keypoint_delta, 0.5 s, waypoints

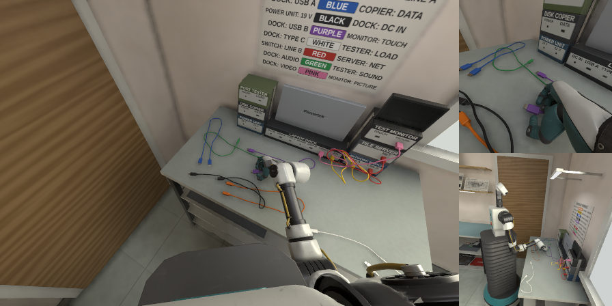R 121 693 439, -49 87 0, 0 0 100, 14, tips 17 26 107, 17 67 108, 6 43 74, -10 40 66, -22 39 60. Base. Head -6 51. Camera 1493, 0 78 62, 100 0 0

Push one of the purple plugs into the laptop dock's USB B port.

R500500500500501508500501490t501505500i501491500m500500500r500500500l500500500 B500500500
